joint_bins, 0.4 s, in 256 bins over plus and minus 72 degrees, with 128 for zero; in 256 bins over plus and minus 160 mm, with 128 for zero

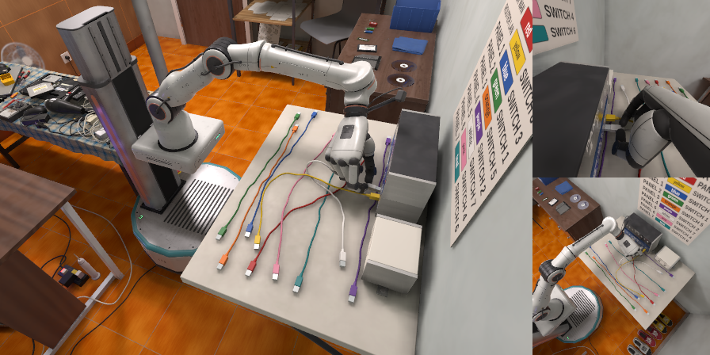R joints 0 46 50 -74 90 98, 846 -179 34, 43 -18 -89, -29 -96 5, 0, tips 24 52 155, 26 81 157, 9 64 88, -15 61 79, -31 60 72. Torso joints 309. Base. Camera 835 -800 698, -29 62 -73, 93 37 -5

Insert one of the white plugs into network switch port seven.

128 130 124 127 130 126 0 128 129 128 128 127 128 128 128 128 128 128 128 128 128 128 128 128 128 128
